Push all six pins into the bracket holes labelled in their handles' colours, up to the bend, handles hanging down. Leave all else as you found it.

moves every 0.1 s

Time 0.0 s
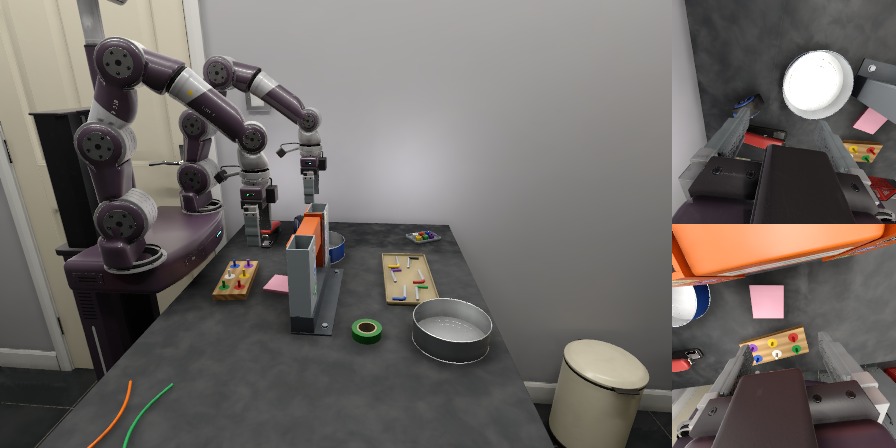C520 R455589464501600500492500400094e399493454 L481587538499600500492500400094e421496543

R499499500 L499499500
R499498500 L499498500
R499494500e500495500 L499494500e500495500
R499488500e500488500 L499489500e500489500
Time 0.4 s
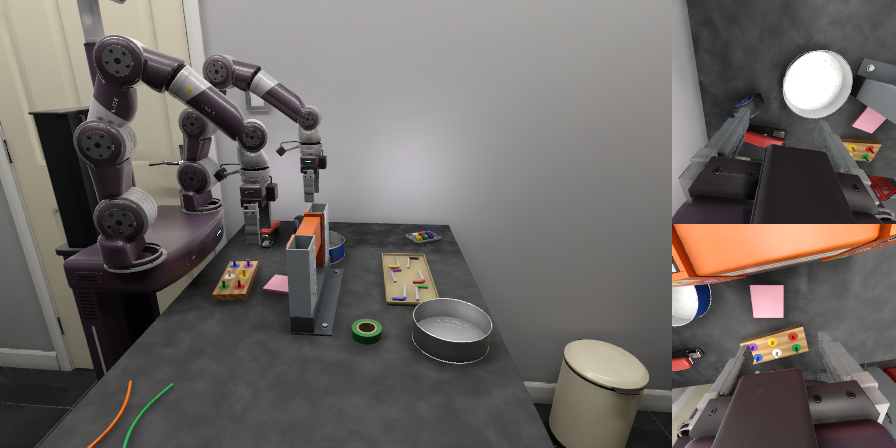C520 R455587464501600500492500400094e399492454 L481585538499600500492500400094e421495543

R499484500e501483500 L499484500e501483500
R499480500e500481500 L499479500e500480500
R499475500e498479500 L499475500e498479500
R499474500e497479499 L499474500e498478500
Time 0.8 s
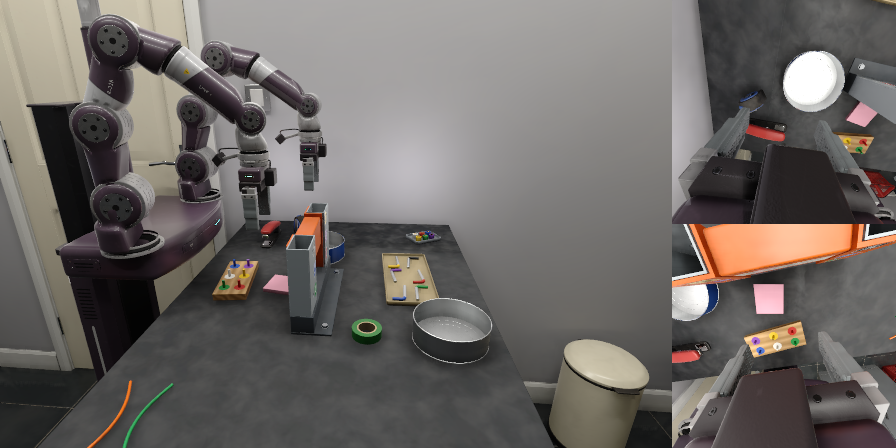C520 R455578464501600500492500400094e398483454 L481576538499600500492500400094e420487543

R499476500e499479500 L499475500e499478500
R499478500e500478500 L499478500e500478500
R499479500e501478500 L499479500e500479500
R499479500e501479500 L499479500e500479500
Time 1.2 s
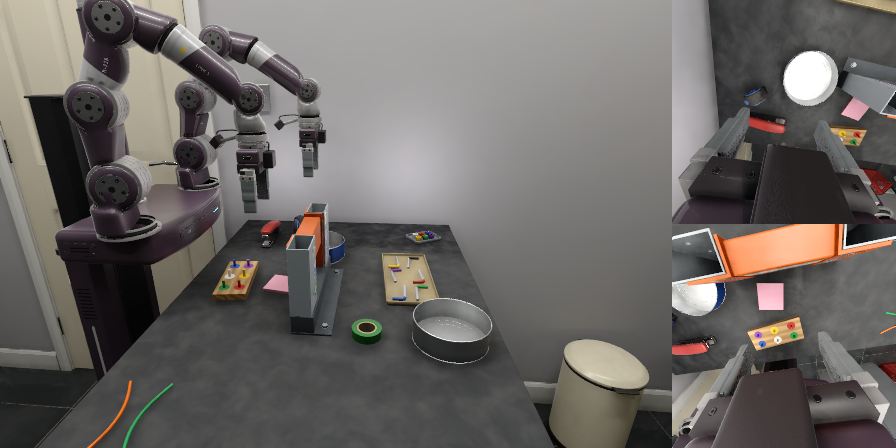C520 R455568464501600500492500400094e398474454 L481566538499600500492500400094e420477543

R499478500e500479500 L499478500e500479500
R499478500e500479500 L499478500e500479500
R499478500e500479500 L499477499e500478500
R499478500e500479500 L499478499e500479500
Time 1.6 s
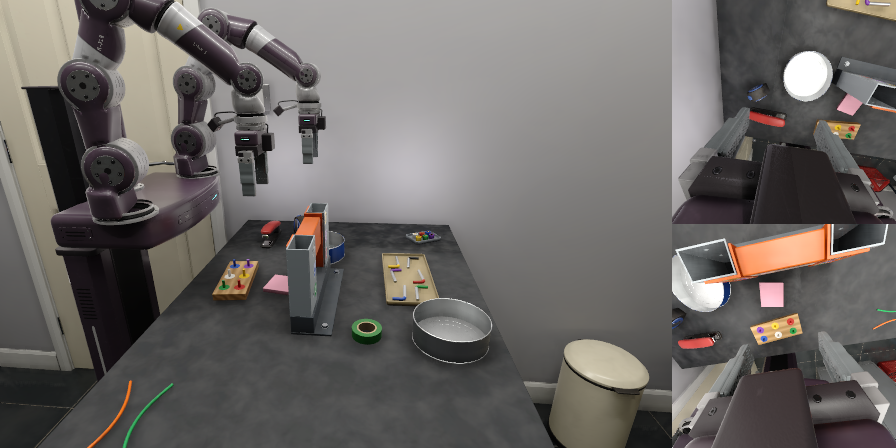C520 R455558464501600500491500400094e398465454 L481556538499600500492500400094e420468543

R499478500e500479500 L499479500e500479500
R499479500e501479500 L499479500e500480500
R499479500e500479500 L499478500e500479500
R499478500e500479500 L499477500e500479500
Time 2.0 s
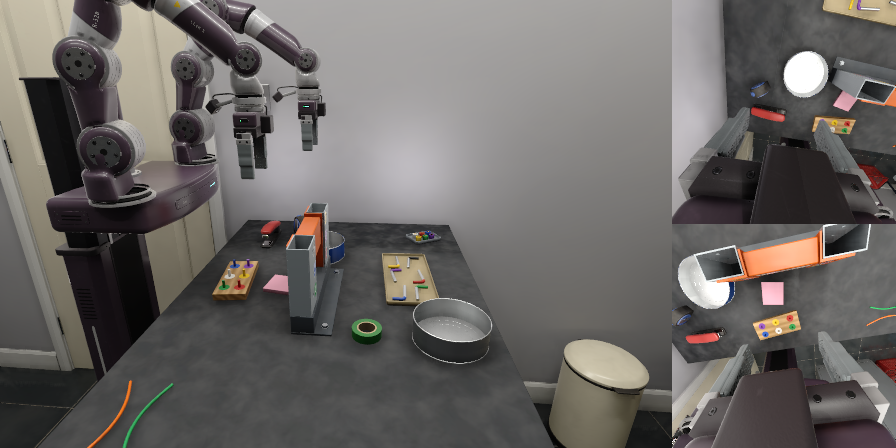C520 R455549464501600500491500400094e398455454 L481547538499600500492500400094e420458543

R499479500e501479500 L499479500e500480500
R499480500e501479500 L499480500e500481500
R499479500e500480500 L499479500e500480500
R499481500e501480500 L499481500e501480500
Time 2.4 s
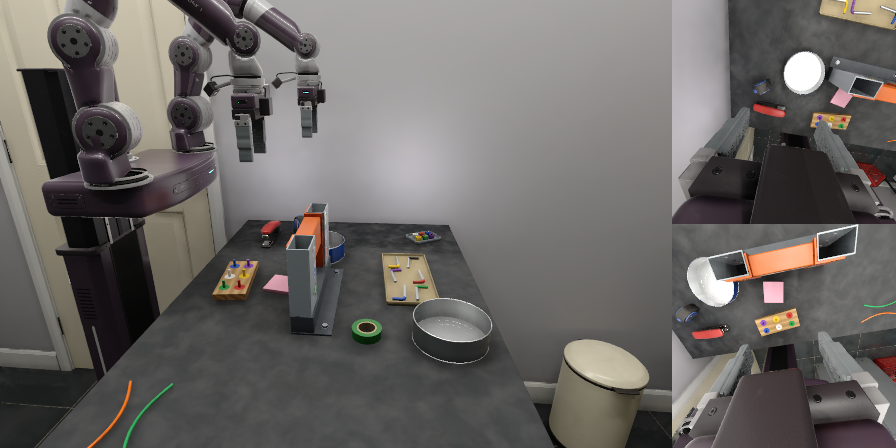C520 R455540464501600500491500400094e398446454 L481538538499600500492500400094e420449543

R499485499e503480501 L499485500e502481500
R499490499e503487500 L499490500e502487500
hold
hold
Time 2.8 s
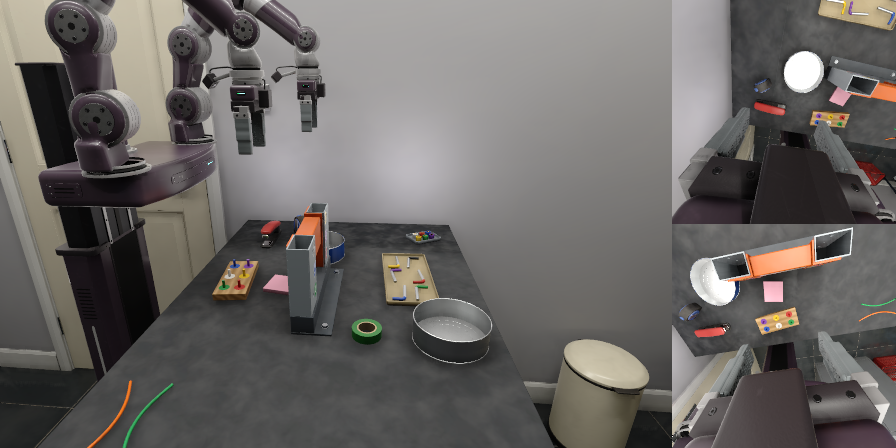C520 R455537464501600500492500400094e399440454 L481535538499600500492500400094e421444543

hold
hold
hold
hold
B501500495
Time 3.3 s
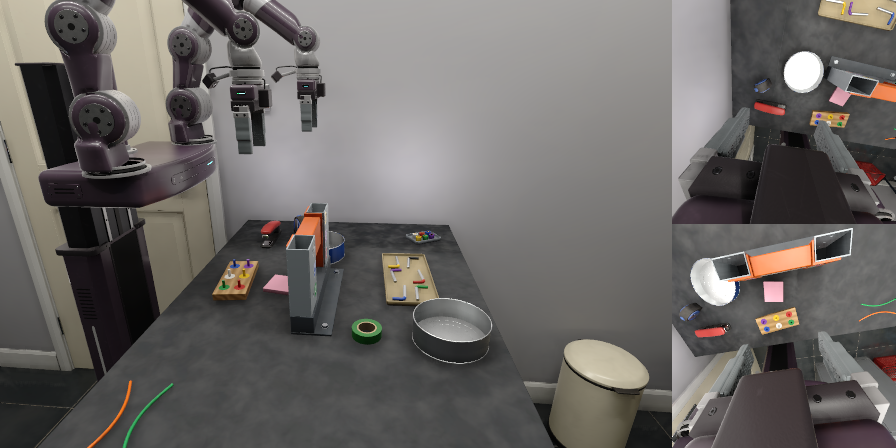C520 R455537464501600500491500400094e399441454 L481535538499600500492500400094e421444543

B502499485
B503498474
B505498464
B506497455
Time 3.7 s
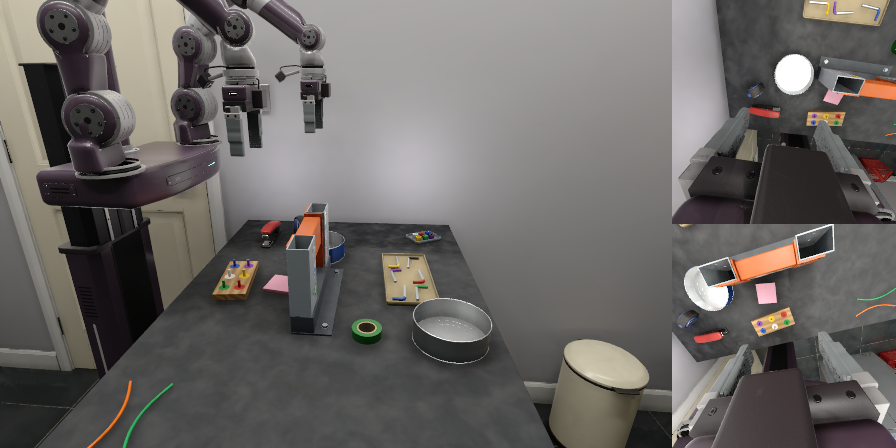C520 R453537456501600500482500402094e397441451 L485535527499600500483500401094e425444539

B507496447
B509496440
B510496433
B510495427
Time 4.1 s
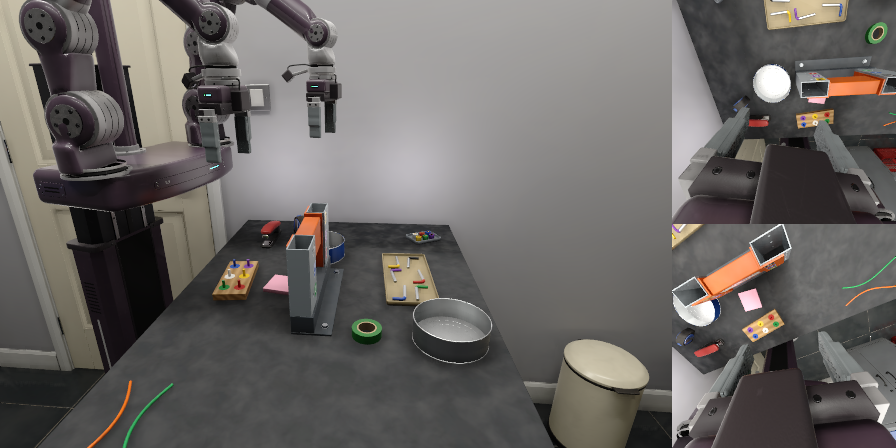C520 R447537439501600499464500407094e391441446 L492535503499600500465500406094e435444527

B510494424
B510494422
B510494422
B511495422
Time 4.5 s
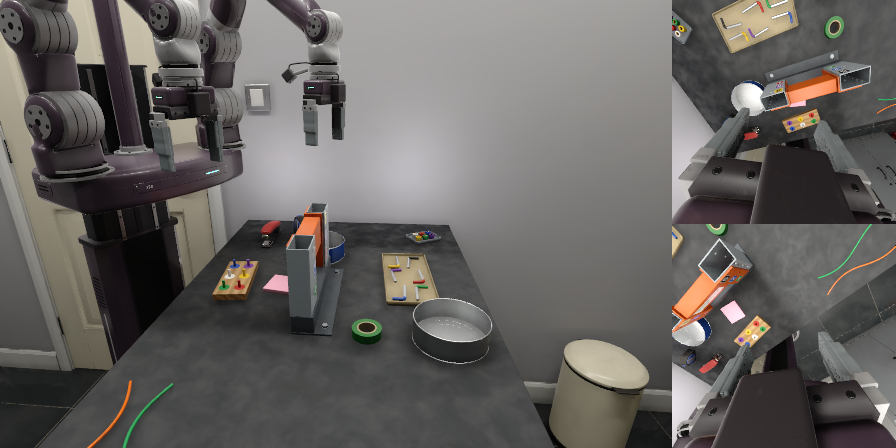C520 R435537421500600499443500418094e382441441 L494535472499600500443500418094e444444509

R499499501 B511495424
B510495428
B509495433
B508496440
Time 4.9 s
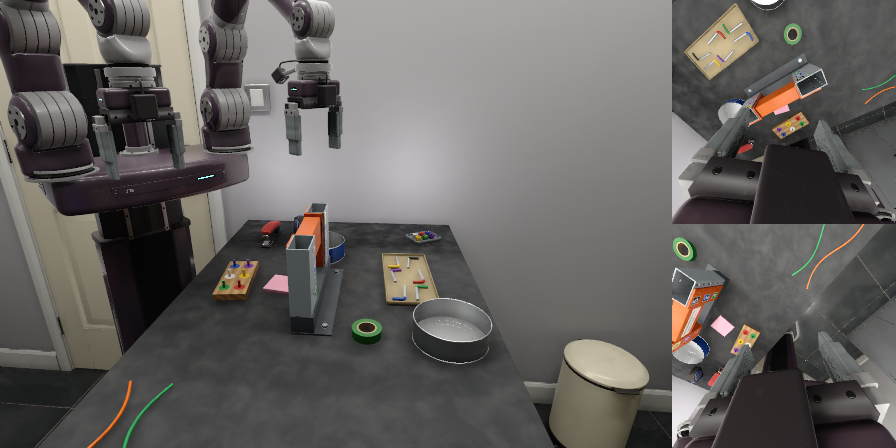C520 R421537407500600499427500432094e373441438 L489535444499600501427500432094e448444490

B507496447
B506497456
B505498465
B503499475
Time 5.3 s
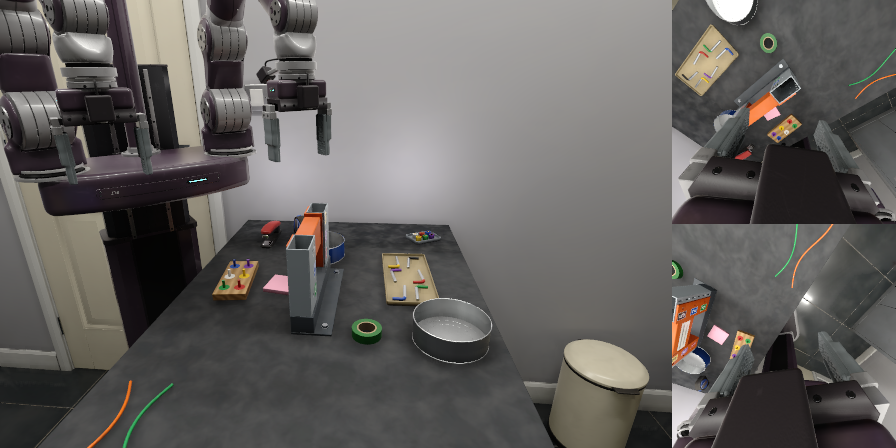C520 R411537400500600499419500442094e367441437 L484535429499600501419500441094e449444479

B502499486
hold
hold
hold
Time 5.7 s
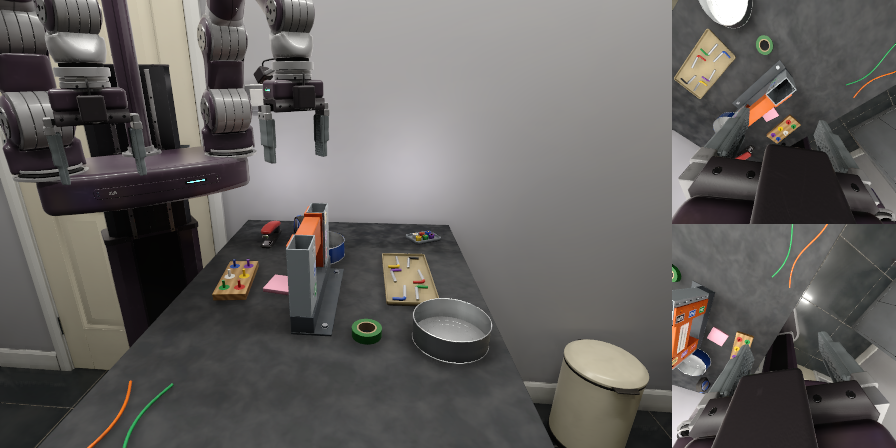C520 R410537400500600499418500443094e366441437 L483535427499600501418500443094e449444476

L509507509500500500460
L520517517500500500460
L527530521500500500460
L531540523500500500460
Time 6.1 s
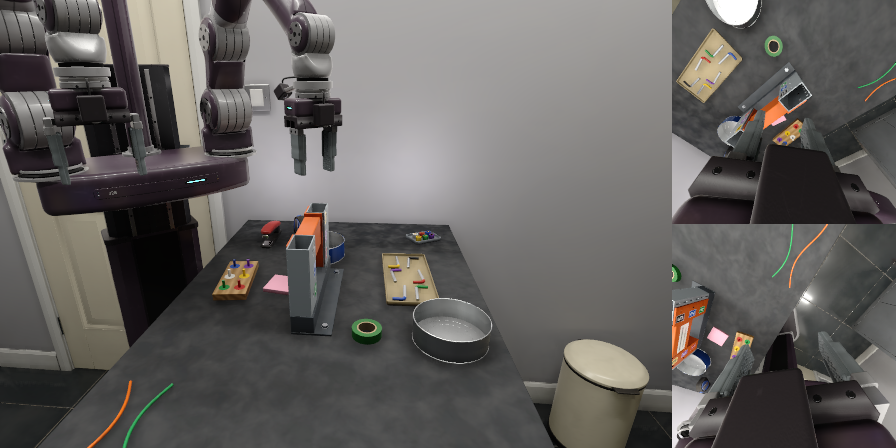C520 R410537400500600499418500443094e366441437 L492545434499600500418499443038e454446475

L533544524500500499468
L534544523
L534544522
L535544522500501499500
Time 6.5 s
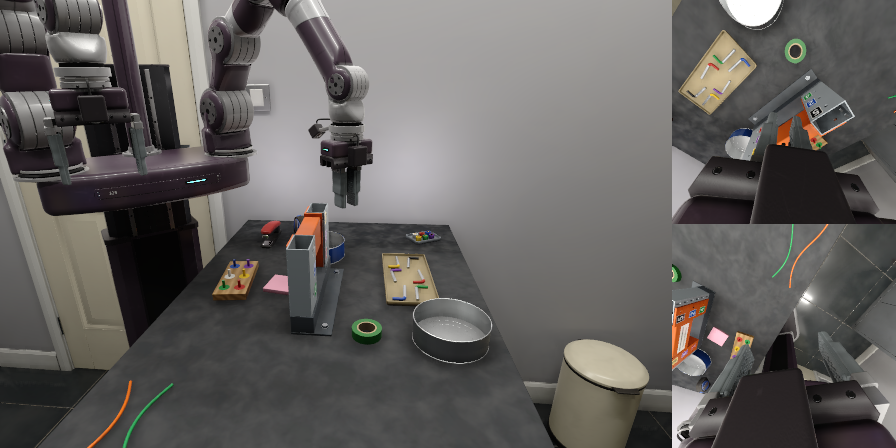C520 R410537400500600499418500443094e366441437 L507565443498600500418499443020e468454472

L535544522499505499500
L535544520497509499500
L535544519495513499500
L536544519494515498500
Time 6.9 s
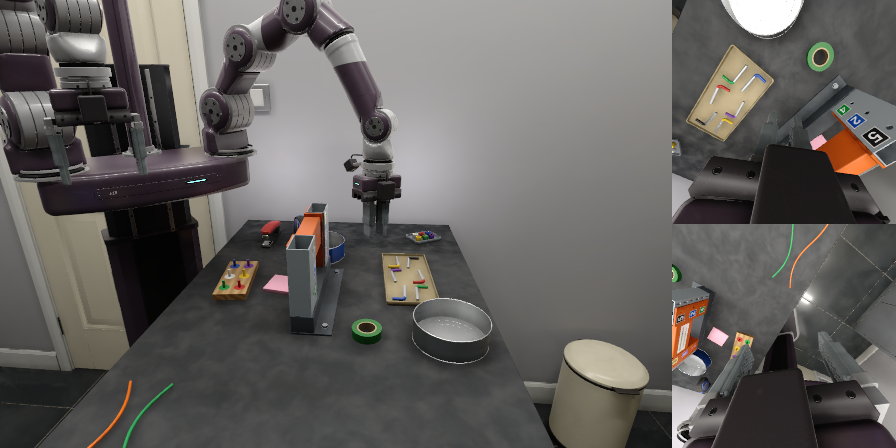C520 R410537400500600499418500443094e366441437 L523585452497600495410495456020e486469472

L536543518493517497500
L536543517493519497500
L536543516492521497500
L534543515491522496500
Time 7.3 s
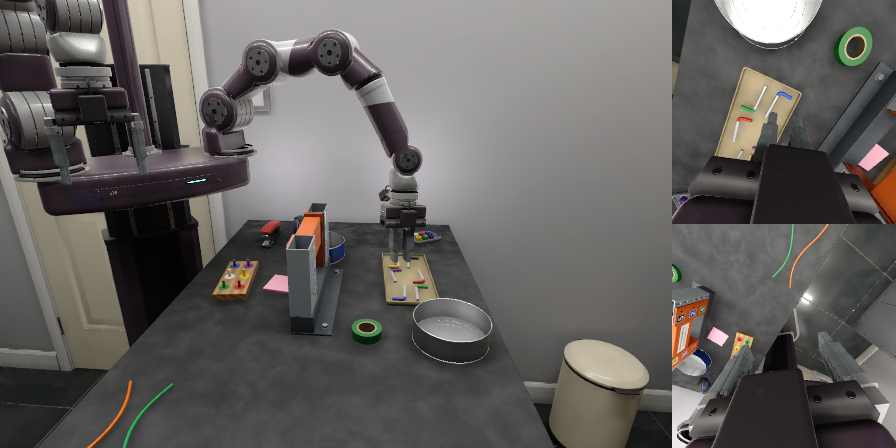C520 R410537400500600499418500443094e366441437 L539604459496599484401494485020e501488478

L529538512492521495500
L523531509493518495500
L515524505494513496500
L508517503496509497500
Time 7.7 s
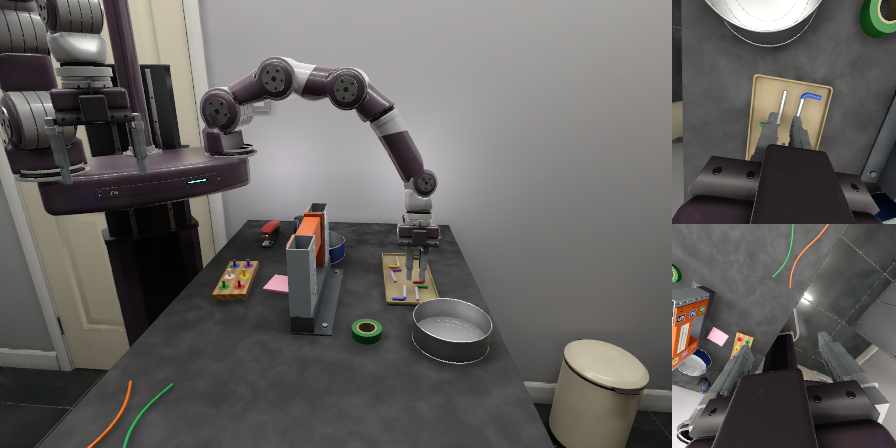C520 R410537400500600499418500443094e366441437 L548617462496597475400498509020e508506484

L503508501498505497500
hold
hold
hold
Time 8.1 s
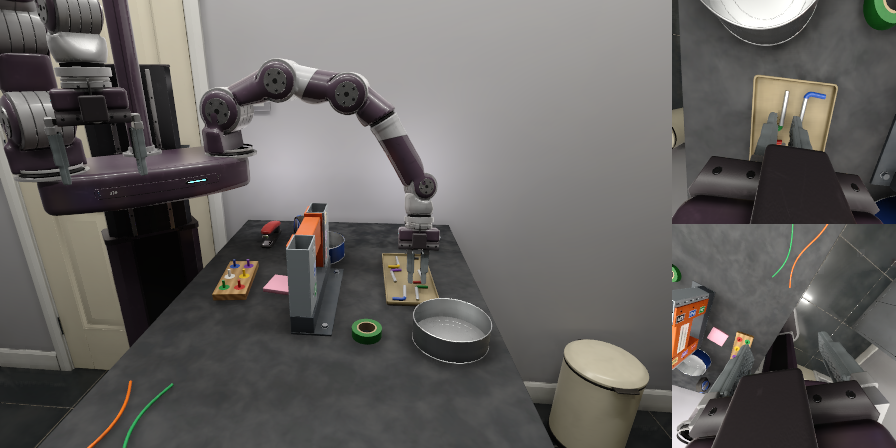C520 R410537400500600499418500443094e366441437 L549619462497597474401500512020e508508485

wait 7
L498498500
hold
L498498500
hold
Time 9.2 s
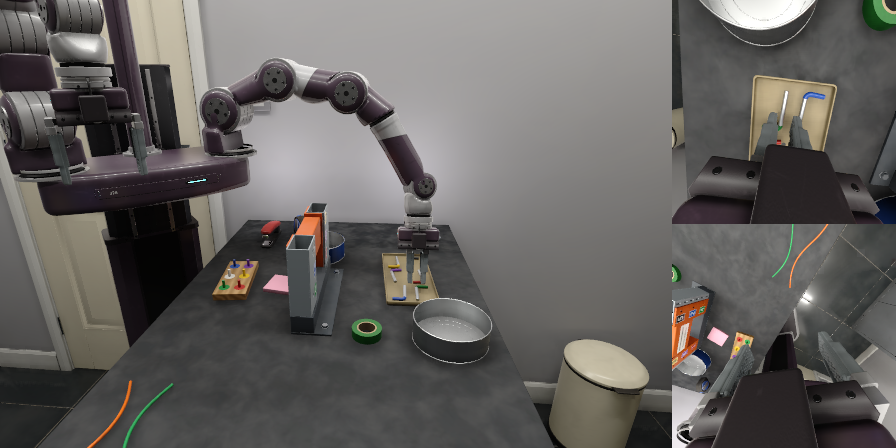C520 R410537400500600499418500443094e366441437 L548618462497597474401500512020e508508485

L499498500
hold
L500501500
L500503500500500501500
L500504500
L499504500
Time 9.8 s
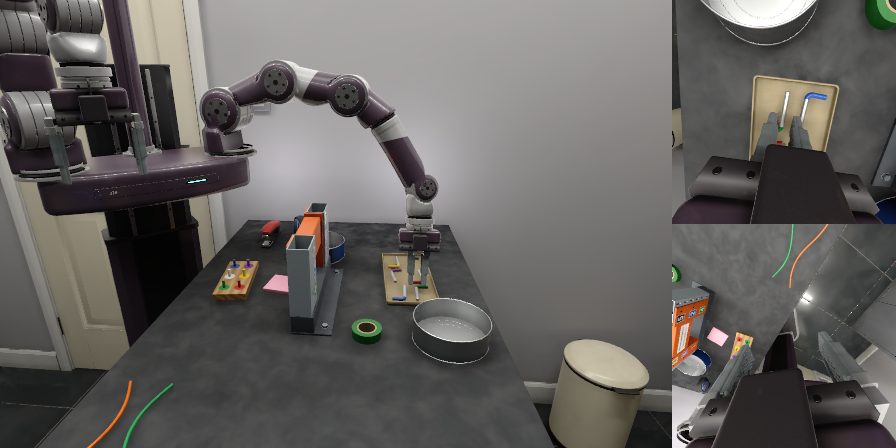C520 R410537400500600499418500443094e366441437 L549620462496597474401499512020e508510485

L499503500
L498504500
L498504500
L499504500
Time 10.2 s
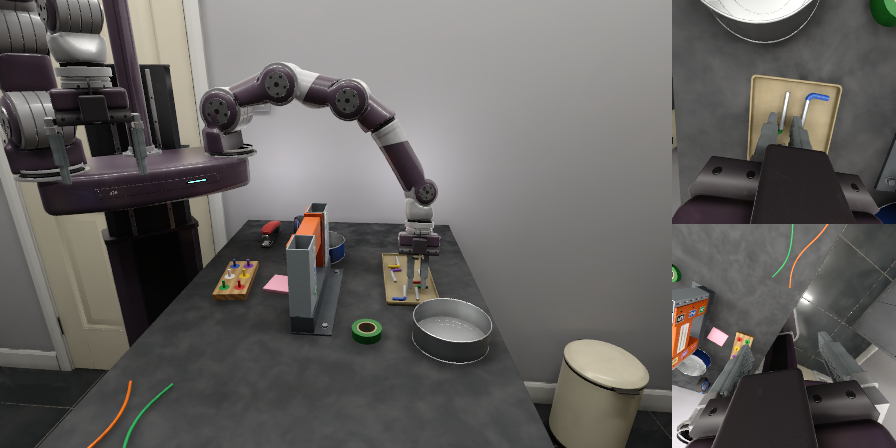C520 R410537400500600499418500443094e366441437 L549622462496597474401499512020e508512485

L500504500
L499504501
L498504501
L499503500
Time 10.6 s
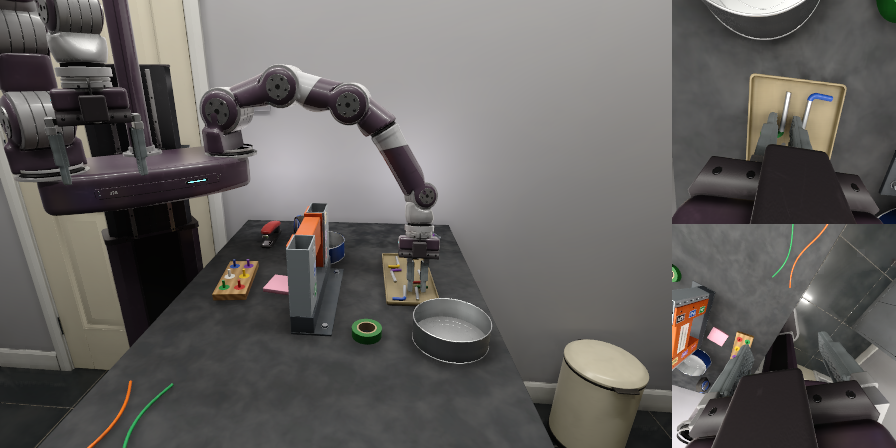C520 R410537400500600499418500443094e366441437 L549624462496597474401499512020e509514485

L499499500
hold
hold
hold
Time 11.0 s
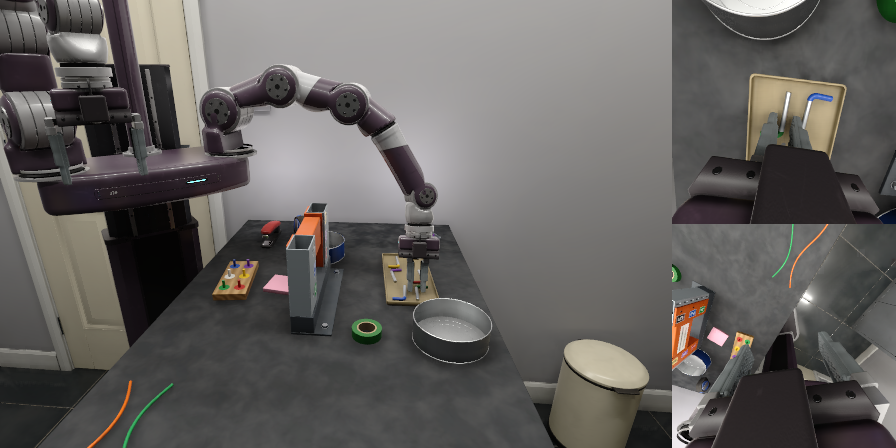C520 R410537400500600499418500443094e366441437 L549624462496597474401499512020e509514485

hold
hold
L499498499500500499500
L499498499499500499480
hold
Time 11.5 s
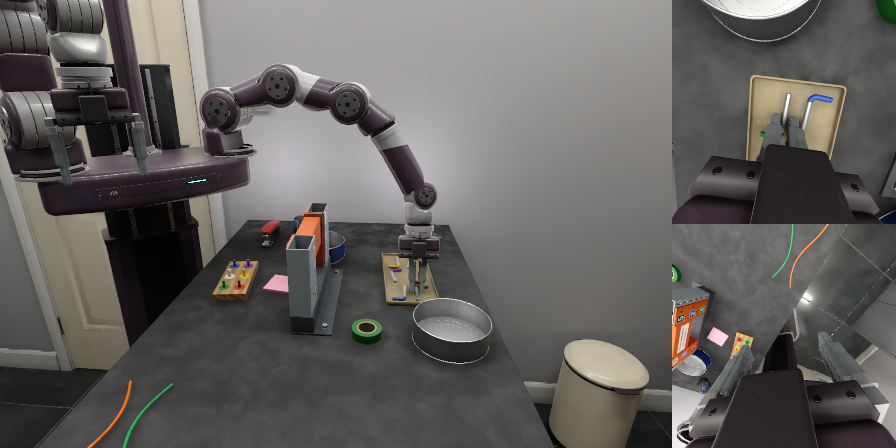C520 R410537400500600499418500443094e366441437 L549624462497596474401500512007e509514485

hold
hold
hold
hold
L494481498
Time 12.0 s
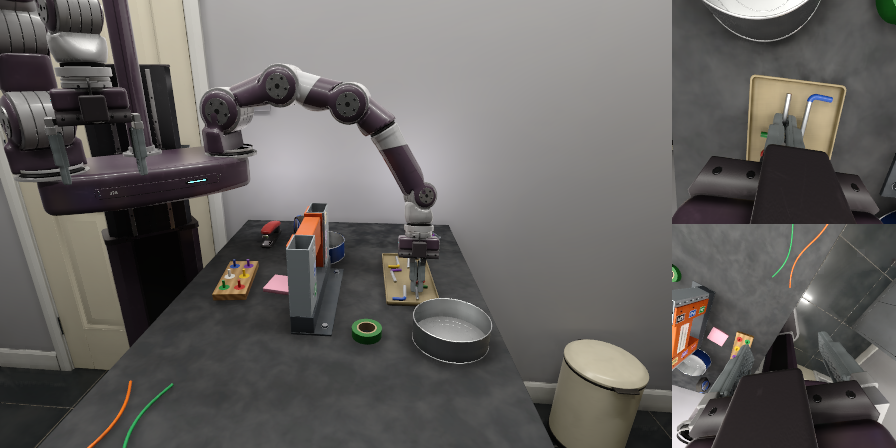C520 R410537400500600499418500443094e366441437 L549624462497596474401500512006e509513485

L488463496
L478452492
L469448487
L464448484
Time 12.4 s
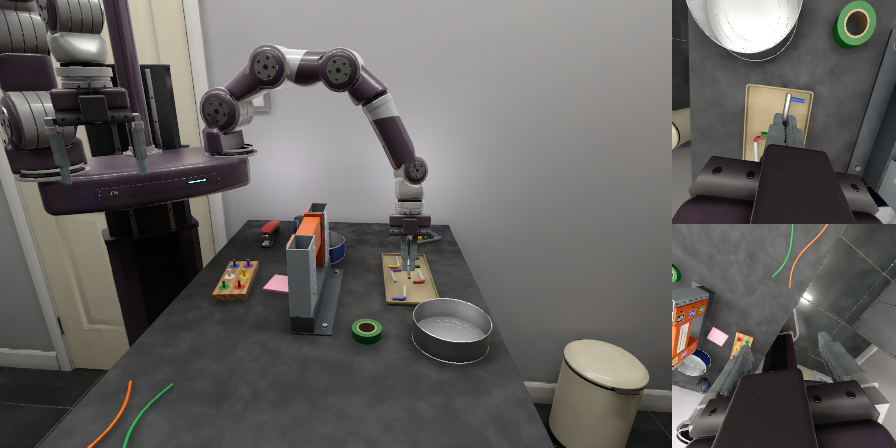C520 R410537400500600499418499443094e366441437 L541606458498596473401501512006e502493483

L461451484
L458453483
L457455482500501501500
L455457481
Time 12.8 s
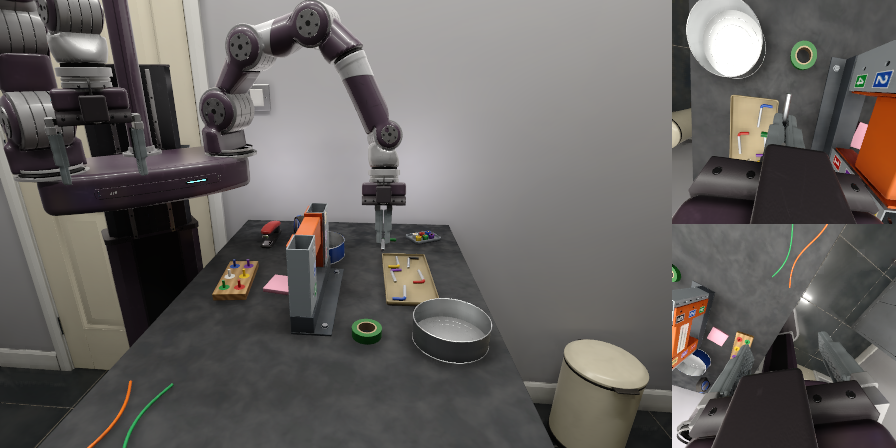C520 R410537400500600499418499443094e366441437 L524585451498596474401502512007e488472479

L453459480
L450461479
L449464478
L447468478500500501500
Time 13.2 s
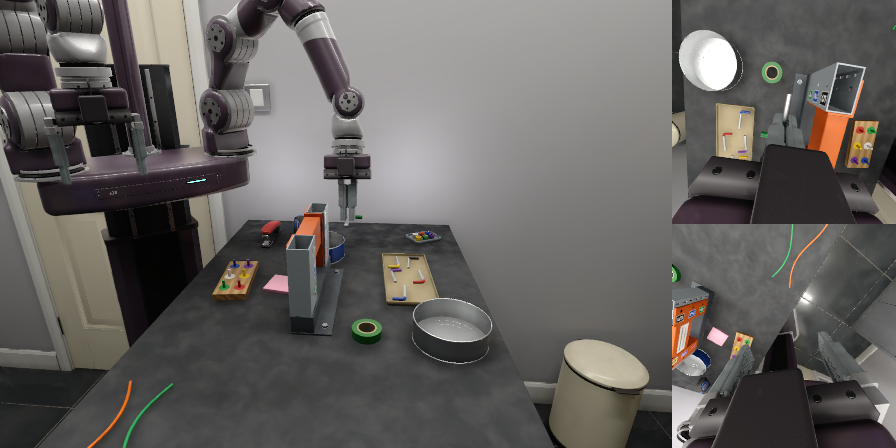C520 R410537400500600499418499443094e366441437 L503569442499597474401502512007e469456477

L446472477500497502500
L444479477501488503500
L445486477502478503500
L451496479503473502500
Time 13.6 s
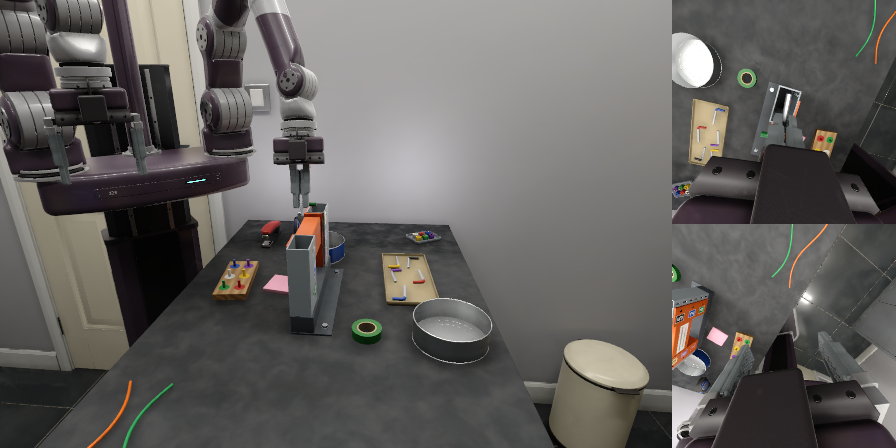C520 R410537400500600499418499443094e366441437 L480560432502597477400500493007e452448476

L457504482502471502500
L464511484502471502500
L470517487501471502500
L474522489500471501500
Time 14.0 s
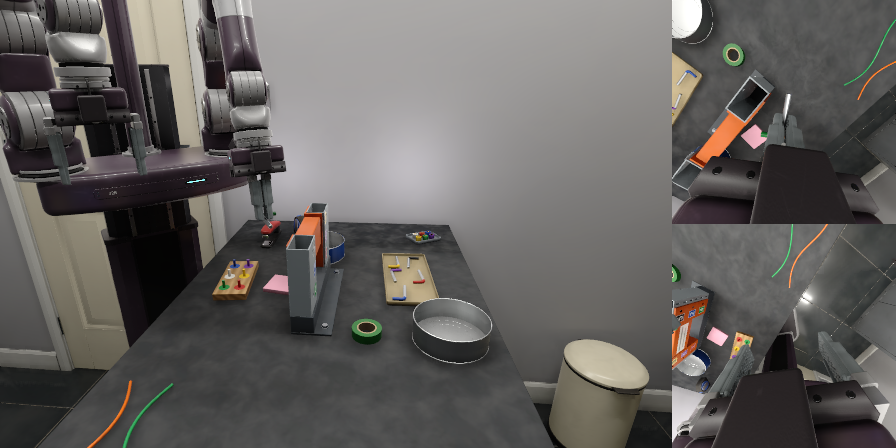C520 R410537400500600499418500443094e366441437 L465564425510598484413500451007e446448468

Re500499500 L477530490500469500500e487526479
Re500498500 L480538492500466499500e486536480
L485545494498464498500
L490550495497464497500
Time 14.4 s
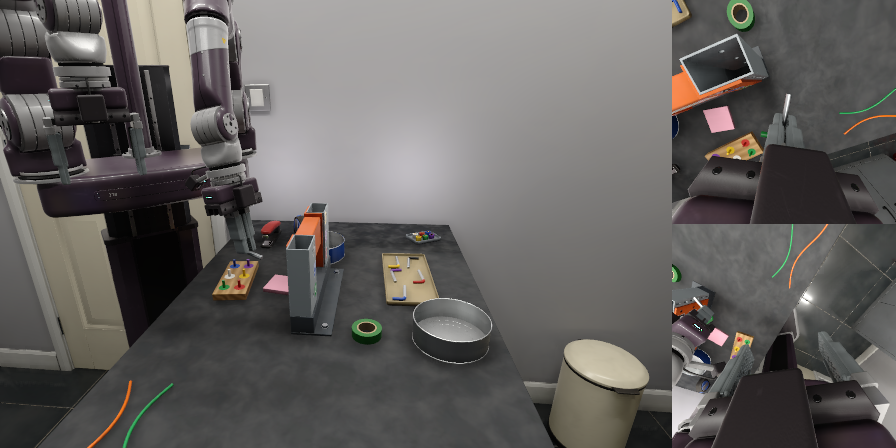C520 R410537400500600499418500443094e366440437 L457581421519598491447502415007e440463458

L495550497497468497500
L500544498496473497500
L503533500496480497500
L503522501498489498500
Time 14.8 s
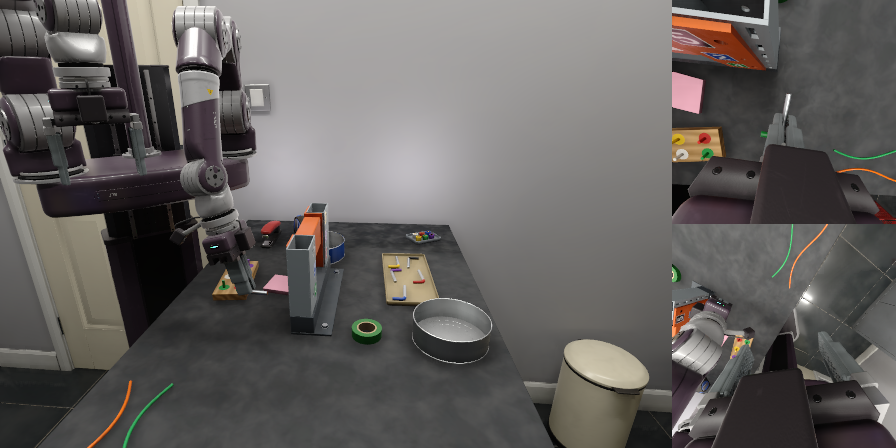C520 R410537400500600499418500443094e366440437 L457600419526597497486501401006e438482451

L502511501499495499500
L501503501499498500500
hold
hold
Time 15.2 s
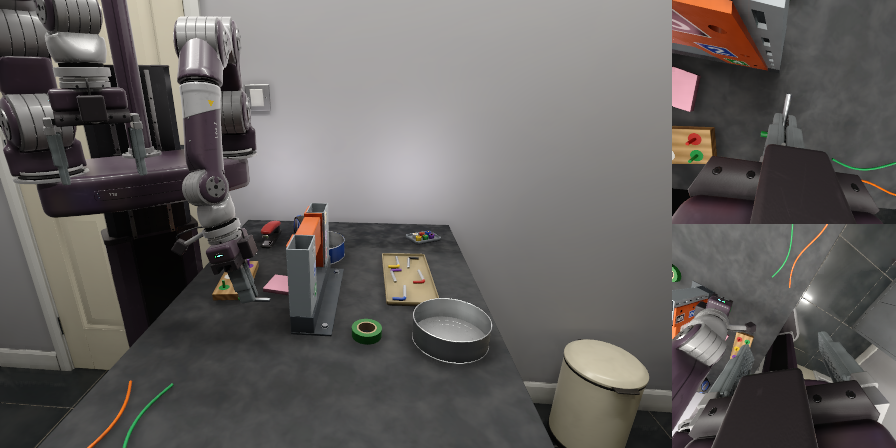C520 R410537400500600499418500443094e366440437 L458603419527596497490500400007e439485450

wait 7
L500500502
hold
hold
L503502510
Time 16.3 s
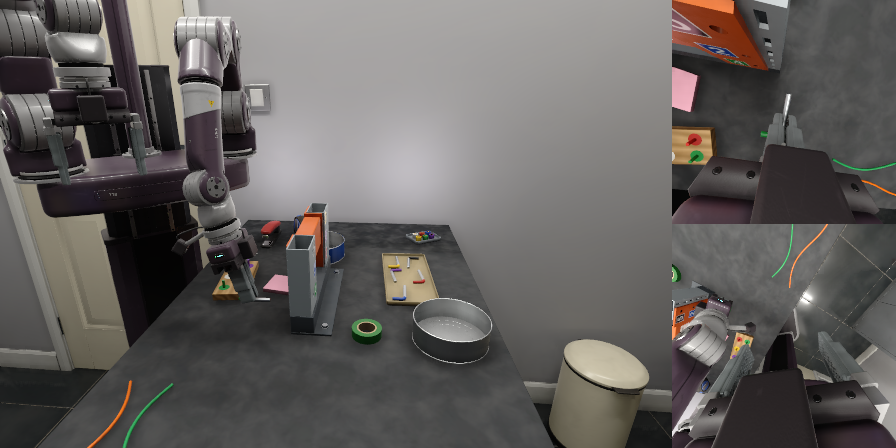C520 R410537400500600499418500443094e366440437 L458603420527596497490500400007e439485450

L506505518
L508506522
L508505522
L507504519501500500500
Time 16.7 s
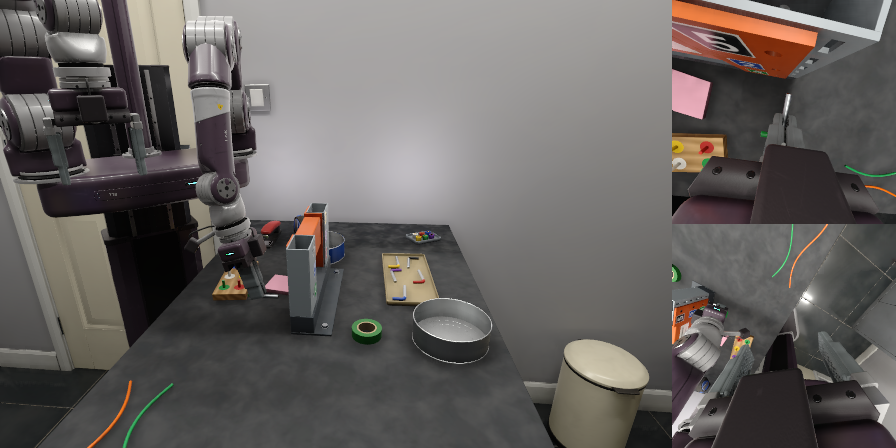C520 R410537400500600499418500443094e366440437 L461606428526596497490499400007e441486455

L508503515
L508502508
L507501503
L504499500
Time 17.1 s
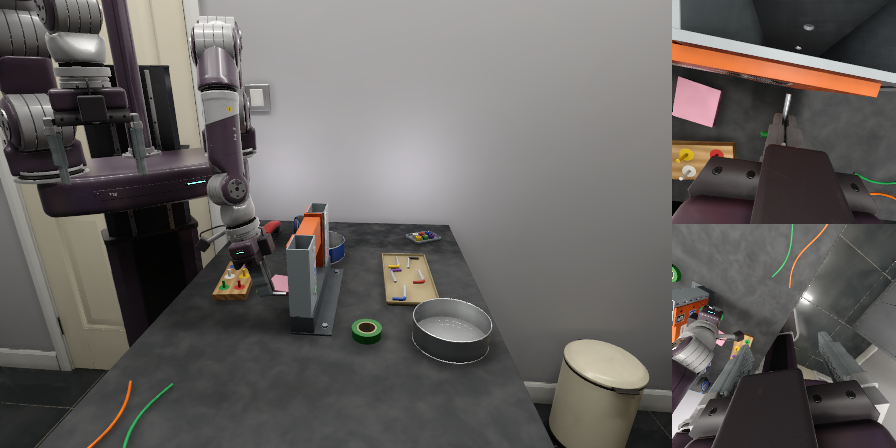C520 R410537400500600499418500443094e366440437 L464607432526597498490500400007e443487457

L501499500
L500499501
hold
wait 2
L502499500
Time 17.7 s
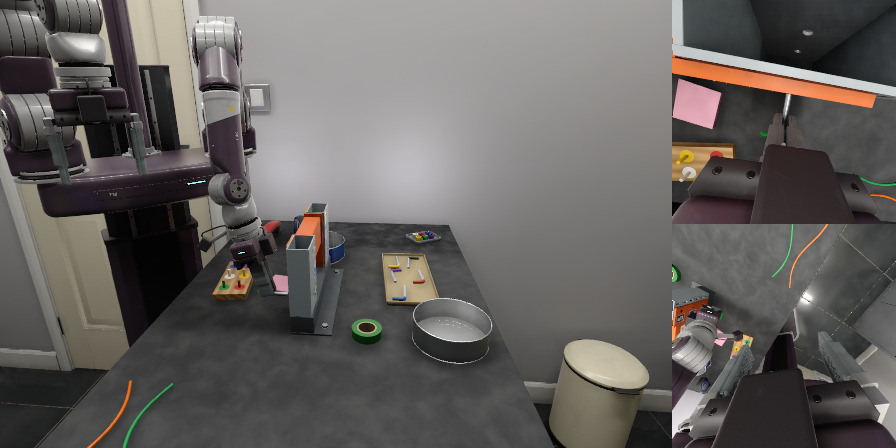C520 R410537400500600499418500443094e366440437 L465607432526596498490500400007e443487457

L504499499
L505499500
L505499500
hold
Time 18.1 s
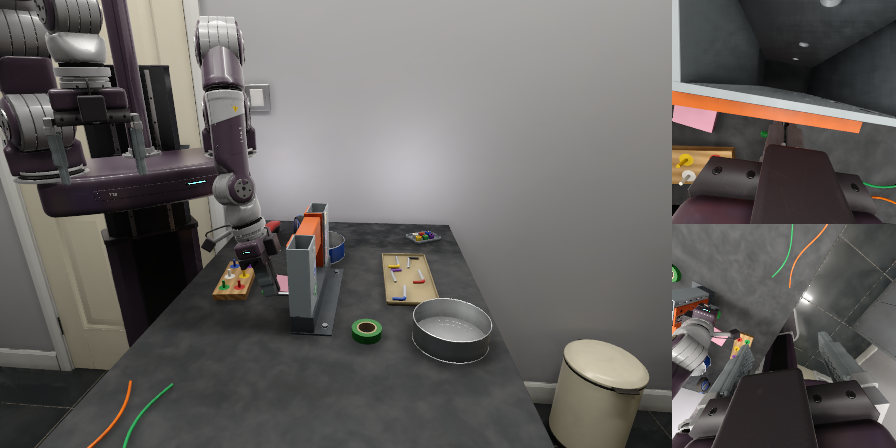C520 R410537400500600499418500443094e366440437 L467607431526597498490500400007e445487457

L501500501
hold
hold
L505499500
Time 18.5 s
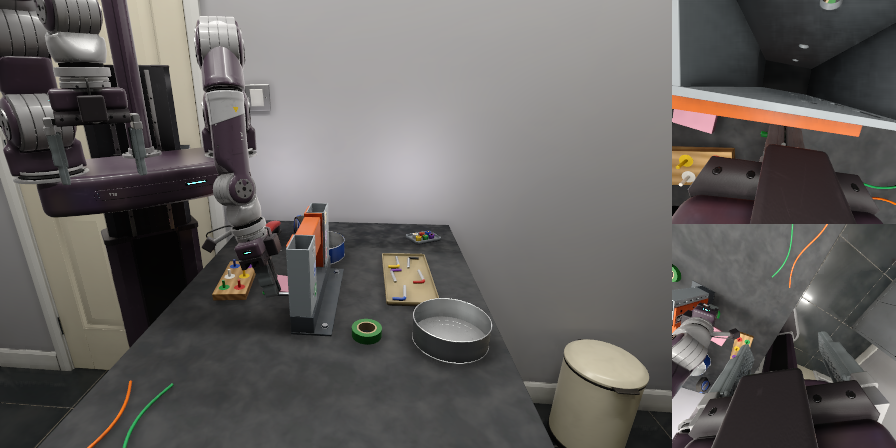C520 R410537400500600499418500443094e366440437 L467607431526596498490500400007e445487457

L509499499
L507499500
L503499500500500500534
hold
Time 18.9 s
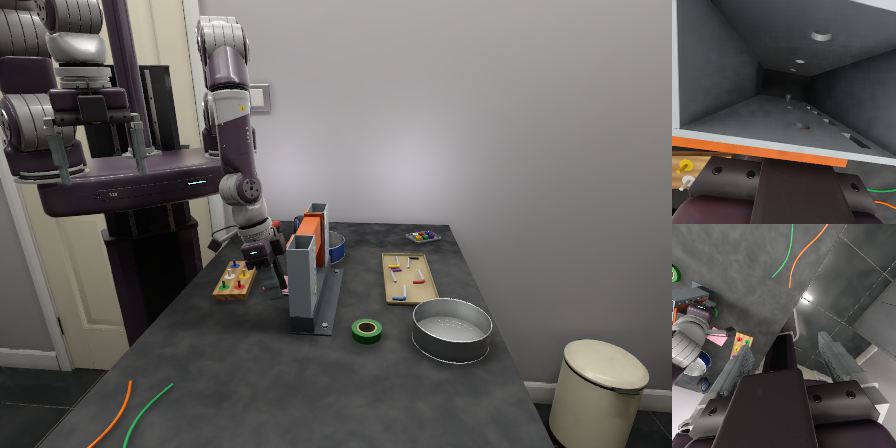C520 R410537400500600499418500443094e366440437 L470607431526597498490500400039e447487457

L499500501
hold
L499498501
L499493501
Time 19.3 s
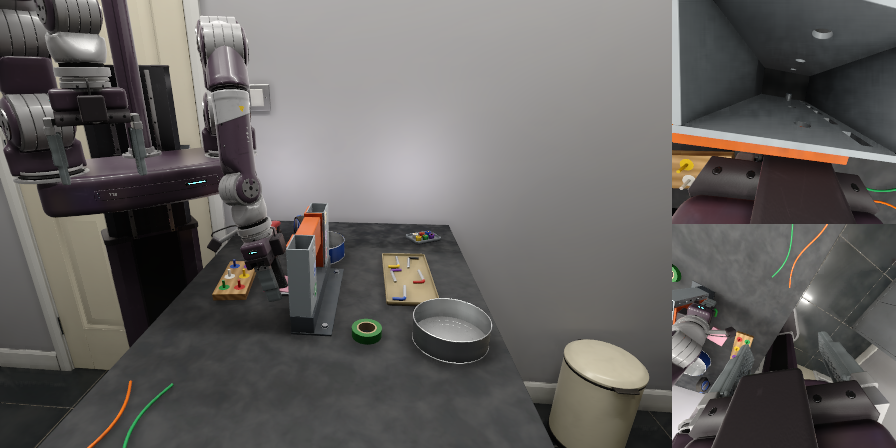C520 R410537400500600499418500443094e366440437 L470607431526597498490500400041e447487457

L497489501500500498500
Re500500499 L487493502499500490500e478501508
Re501500500 L477500503498500482500e465512507
L483508502498500486500e475516499
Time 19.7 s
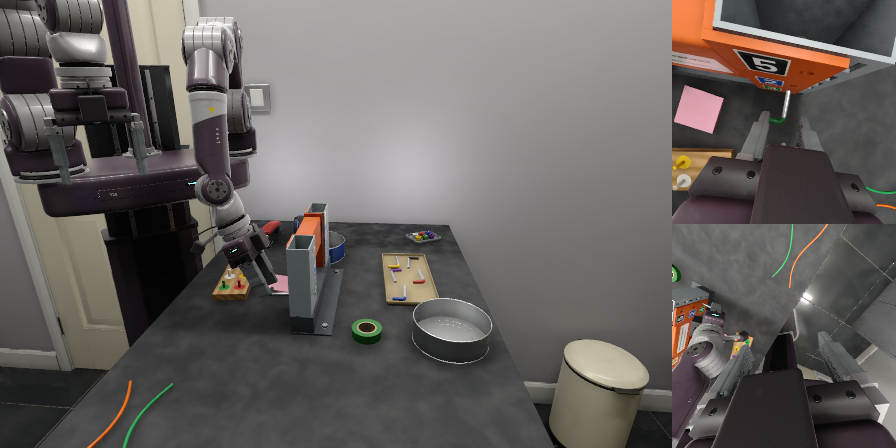C520 R410537400500600499418500443094e366440436 L464605432542590496490501400041e438487459

Re499501501 L495514501e493515493
L501516501e501512491
L502513500
L501507501
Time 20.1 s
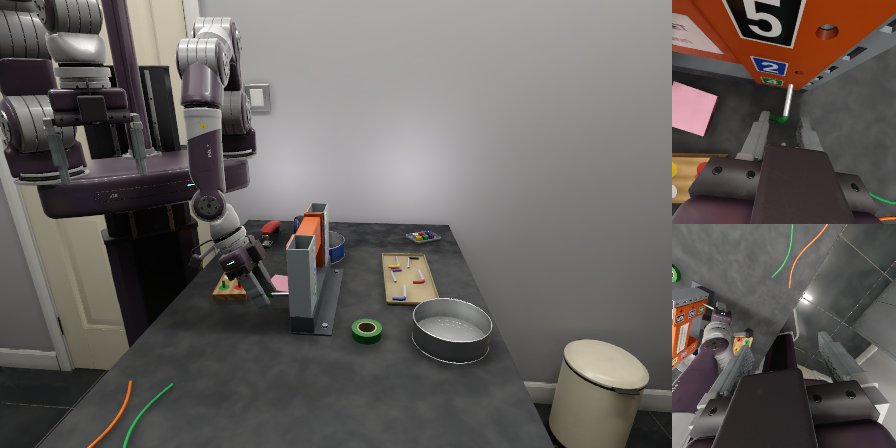C520 R410537400500600499418500443094e366441437 L464611432544590496491501400041e436493456

hold
hold
L499499500500500500460
hold
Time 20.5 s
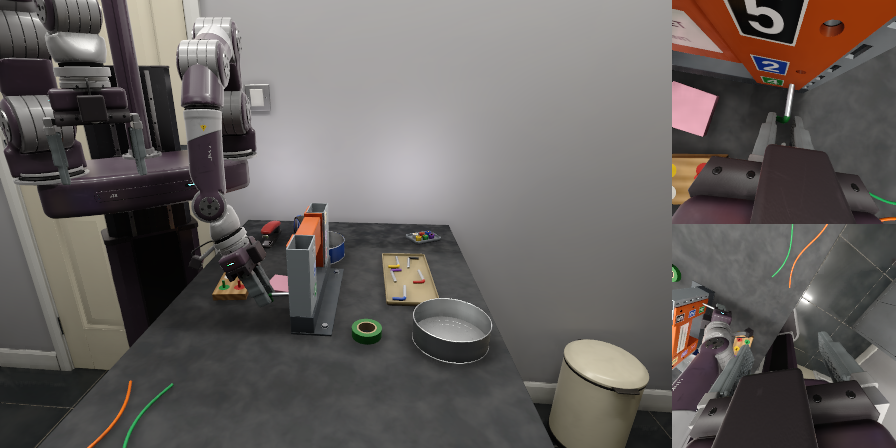C520 R410537400500600499418500443094e366441437 L464611432544590496491501400009e436494456

hold
hold
L500500501499500500525
hold
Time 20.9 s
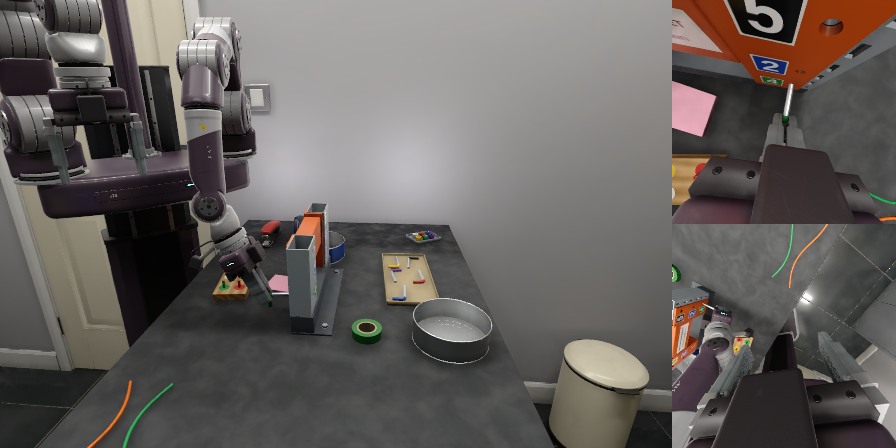C520 R410537400500600499418500443094e366441437 L464611432544590496490500400022e436494456

hold
L500499501
hold
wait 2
L502499500500500500492
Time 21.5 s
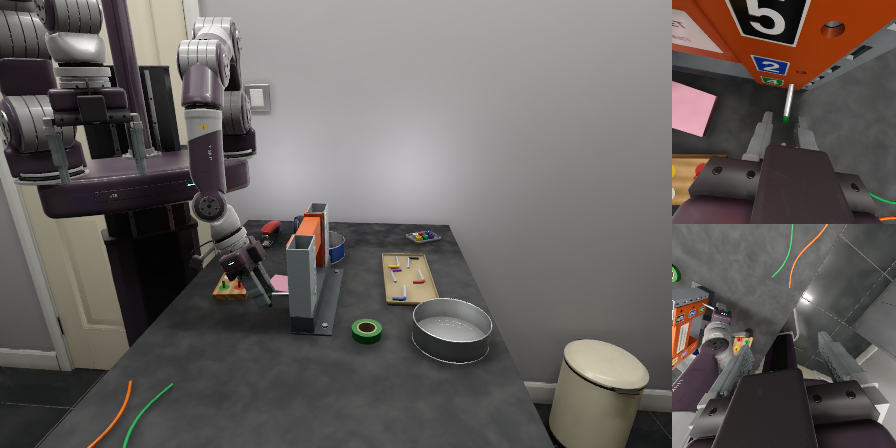C520 R410537400500600499418500443094e366441437 L464611432544590496490500400032e436494456

L503499500500500500468
L502500500
hold
hold
hold
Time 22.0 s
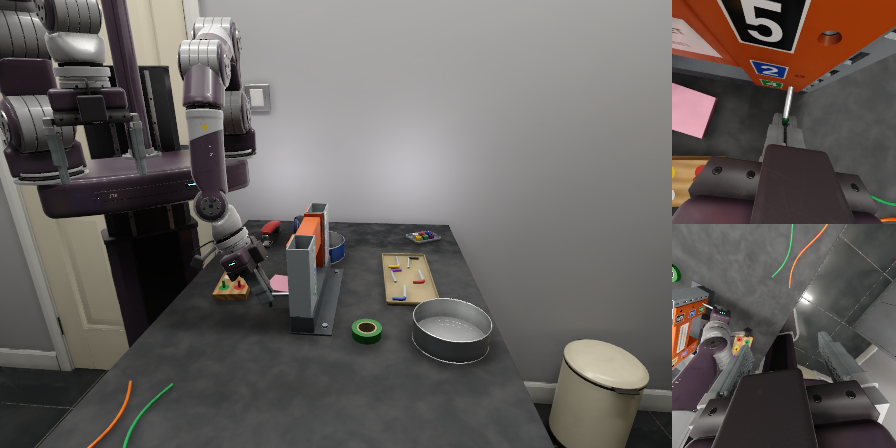C520 R410537400500600499418500443094e366441437 L465611432544590496491500400007e437494456

L502498500501500503500
L503497500501499506500
L508497499500499505500
L512498500500500503500
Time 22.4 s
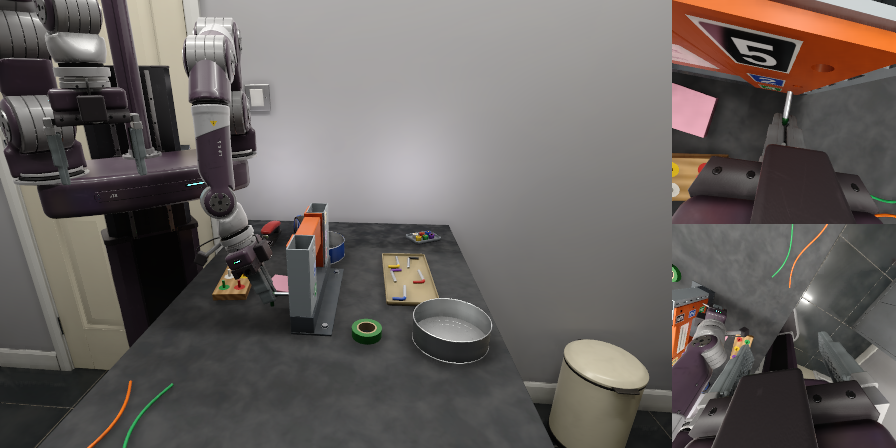C520 R410537400500600499418500443094e366441437 L466611431538592497491500400007e440492455

L513499500
L512499500
L511499500500500500500e508500496
L509499500
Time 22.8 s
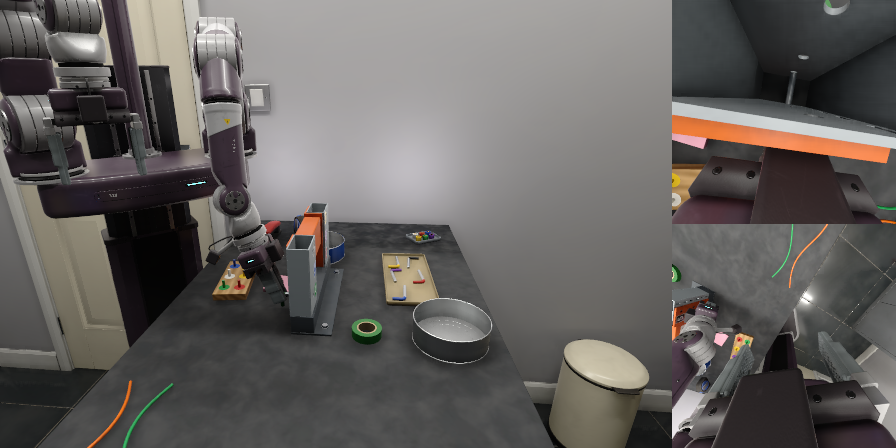C520 R410537400500600499418500443094e366440437 L472610431537593497491500400007e444491455

hold
hold
hold
L500499501500500500510
